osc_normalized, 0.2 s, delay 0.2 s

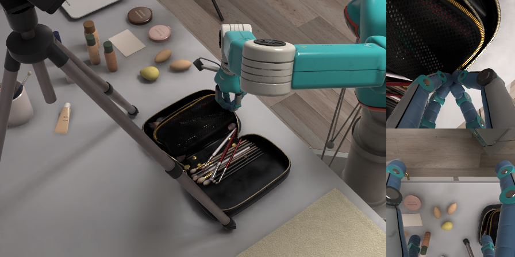R 477 -77 247, 0 0 -100, 0 100 0, 126, tips 0 -73 123, 72 0 123, 0 72 123, -72 0 123. L 424 200 53, 6 4 -100, 58 -81 0, 7, tips 0 12 122, 5 0 123, 0 -8 123, -7 0 122. Camera 261 1191 1175, 16 -62 -77, -98 -20 -5

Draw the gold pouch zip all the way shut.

[0.000, 0.000, 0.000, 0.000, 0.000, 0.000, -1.00, 0.000, 0.000, 0.000, 0.000, 0.000, 0.000, 0.000, 0.000, 0.000, 0.000, 0.000, 0.000, -0.005, -0.001, 0.084, 0.000, 0.000, 0.000, 0.28, 0.000, 0.003, 0.006, 0.000, 0.000, 0.000, 0.000, 0.000, 0.000, 0.000, 0.000, 0.000]
